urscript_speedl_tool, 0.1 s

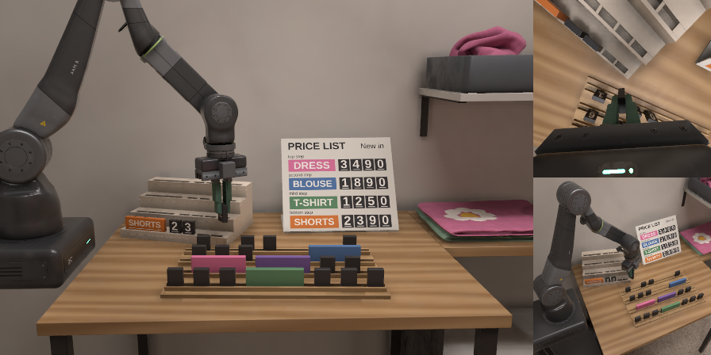R -106 321 1198, 1 100 0, 87 0 49, 11. Base. Camera 1225, 0 20 98, 100 1 0

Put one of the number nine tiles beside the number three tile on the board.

speedl(in_tool([0.094, -0.009, 0.030, 0.01, 0.00, -1.31]), a=5)
rq_move(255)
set_base([0.000, 0.000, 0.00])
